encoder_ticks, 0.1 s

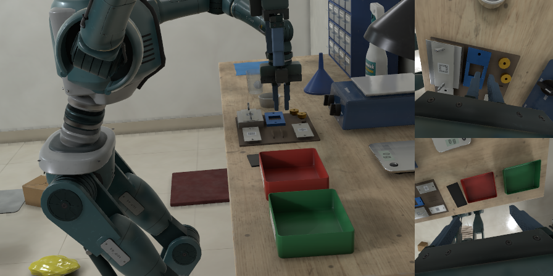R joints -28 131 44 103 126 -89 38, 411 -284 294, 0 0 -100, 0 -100 0, 110. L joints 95 36 -107 98 -88 75 -30, 467 147 47, -1 -1 -100, 100 -3 -1, 17. Torso joints 358. Base. Camera 292 -1444 549, -2 94 -34, 100 0 -8
1728,3537,2545,3221,3483,1033,2477,110,3124,2454,834,3164,1049,2907,1705,17,358,0,0,2048

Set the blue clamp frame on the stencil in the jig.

1728,3537,2545,3221,3483,1033,2477,110,3119,2452,829,3167,1035,2899,1707,17,358,0,0,2048
